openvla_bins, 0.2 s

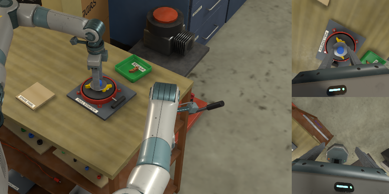R 45 181 1398, -2 70 71, 12 71 -70, 128. L -195 -64 1898, -1 70 71, 8 -71 70, 54. Base. Camera 1382, 1 -70 -71

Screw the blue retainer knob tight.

128 128 128 128 128 128 255 128 128 128 128 128 128 129 128 128 128
